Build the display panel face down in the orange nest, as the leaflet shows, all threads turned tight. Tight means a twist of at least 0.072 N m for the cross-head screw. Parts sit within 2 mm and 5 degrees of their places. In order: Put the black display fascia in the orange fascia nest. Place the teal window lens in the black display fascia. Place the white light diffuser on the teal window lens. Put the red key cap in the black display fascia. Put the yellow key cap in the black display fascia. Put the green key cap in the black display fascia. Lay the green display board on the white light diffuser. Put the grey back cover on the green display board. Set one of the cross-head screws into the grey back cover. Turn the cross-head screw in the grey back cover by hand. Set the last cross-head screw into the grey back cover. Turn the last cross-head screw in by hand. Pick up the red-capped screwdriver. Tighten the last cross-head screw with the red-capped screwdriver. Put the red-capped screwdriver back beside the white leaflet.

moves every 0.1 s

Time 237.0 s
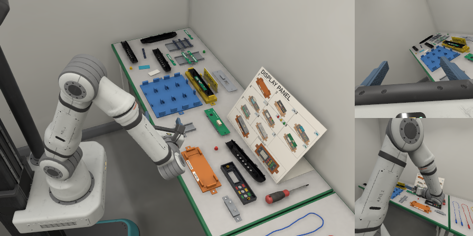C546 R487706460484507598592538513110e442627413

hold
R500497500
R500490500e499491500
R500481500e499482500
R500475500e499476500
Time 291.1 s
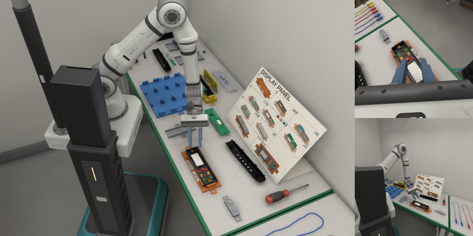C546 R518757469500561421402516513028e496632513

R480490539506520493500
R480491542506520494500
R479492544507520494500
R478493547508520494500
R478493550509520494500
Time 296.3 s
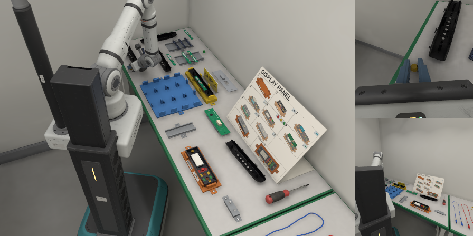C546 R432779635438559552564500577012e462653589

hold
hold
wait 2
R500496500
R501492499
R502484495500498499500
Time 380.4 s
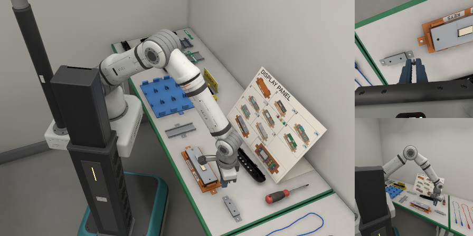C546 R543763428502600498478502597008e488638467

R471507535502483502500
R479510524501488502500
R489510513
R496508505500498501500
R499504501
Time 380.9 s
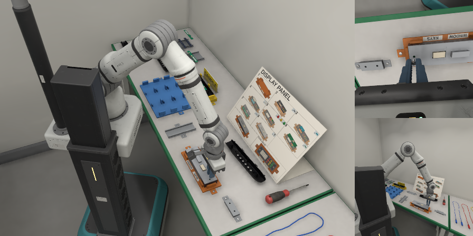C546 R534767439500600500460500592008e487634470

hold
R500500500
hold
R500500500500499500500
R500501500500493500500
R499503500500488500500
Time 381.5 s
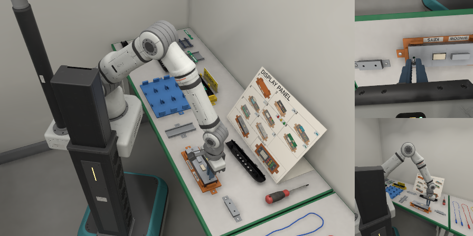C546 R534768439499600500455500589008e487635470

R499505500500484500500
R499505500500484500500
R500505500500484500500
R500506500500484500500
R500506500500483500500
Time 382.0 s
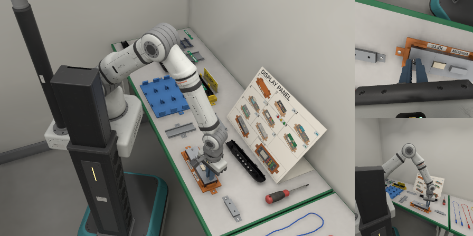C546 R533771439499600500431500573008e488636469

R500505500500482500500
R500504500500474500500
R500503500500465500500
R500502500500460500500
R500501500500459500500
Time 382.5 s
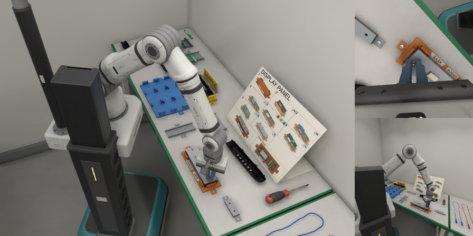C546 R533772439499600500403500526008e489638469

R500501500500459500500
R500501500500459500500
R500501500500459500500
R500501500500459500500
R500501500500459500500
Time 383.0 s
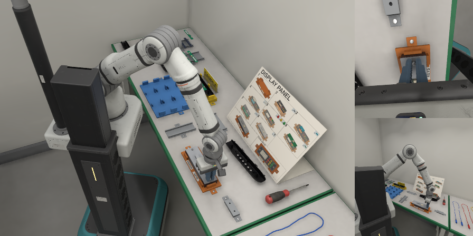C546 R533773439500600500411500455008e489638468

R500501500500462500500
R500501500500475500500
hold
hold
hold
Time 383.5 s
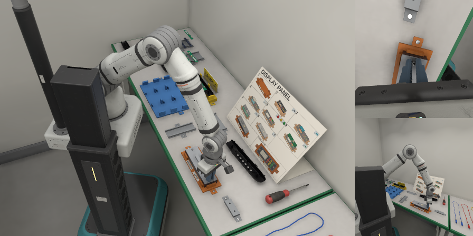C546 R533773439500600500427500431008e489638468

R500500500500525500500
R500500500500549500500
R500500500500562500500
R500500500500563500500
R500500500500563500500
